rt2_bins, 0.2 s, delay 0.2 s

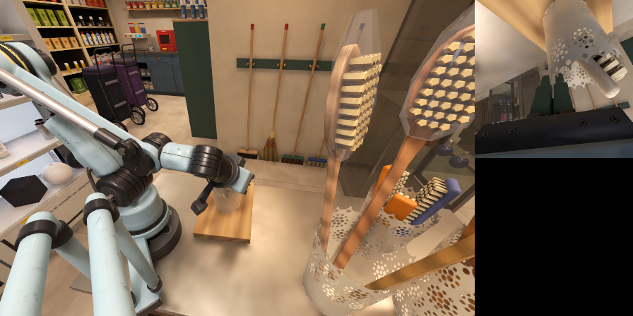R 250 -74 143, 56 34 -76, -43 90 9, 8. Camera 48 -367 482, 44 68 -59, 84 -55 0

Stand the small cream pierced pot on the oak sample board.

0 128 128 128 128 128 128 167
